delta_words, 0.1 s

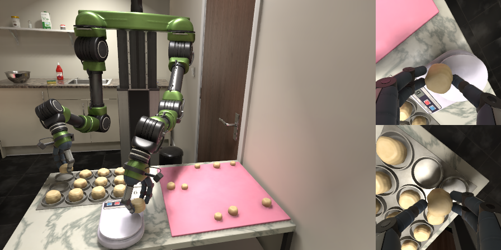R -480 487 856, 0 100 -1, -80 0 60, 38, tips 0 -28 145, 12 28 147, -12 28 147. L -138 475 621, 0 100 1, -45 1 -89, 39, tips 0 29 145, 12 -28 146, -12 -28 146. Base. Camera 563, 1 32 95, 100 -4 0

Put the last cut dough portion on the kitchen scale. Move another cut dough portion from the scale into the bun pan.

R left 26 down 24 away 23 tipaway 0 close 3t500501500i500499500m500499500 L left 38 down 3 near 31 tipaway 0 close 2t500499500i500501500m500501499 B500500500
